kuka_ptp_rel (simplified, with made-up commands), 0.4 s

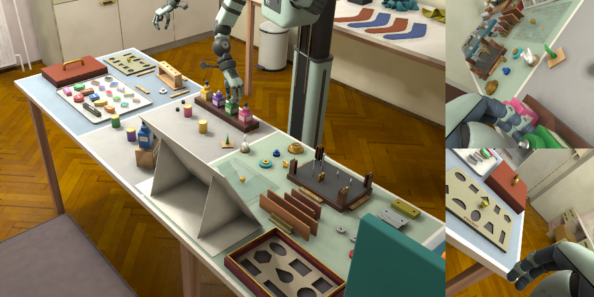R joints 145 50 -25 103 -13 8 -51, 473 -486 116, 9 -2 -100, 99 -8 9, 24, tips 12 21 105, 20 57 106, 5 58 106, -8 34 55. L joints 119 -5 7 101 43 -22 90, 462 300 83, 1 1 -100, 14 -99 -1, 19, tips 13 -21 105, 21 -52 106, 6 -53 106, -8 -34 55. Torso joints 743. Base. Camera 1173 1754 942, -35 -75 -56, -91 42 0

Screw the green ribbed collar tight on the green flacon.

R: PTP_REL {A1 -0.07, A2 -0.09, A3 0.13, A4 0.02, A5 0.10, A6 0.05, A7 0.09}
R: GRIP(24.6)
L: PTP_REL {A1 4.88, A2 0.72, A3 -6.55, A4 16.90, A5 -13.98, A6 36.34, A7 -30.60}
L: GRIP(1.9)
L: SET_thumb({thumb_x 0.5, thumb_y -16.2, thumb_z -4.9})
L: SET_index({index_x -0.9, index_y 7.4, index_z -2.8})
L: SET_middle({middle_x -0.6, middle_y 4.0, middle_z -3.1})
L: SET_ring({ring_x 0.0, ring_y 0.0, ring_z -3.1})
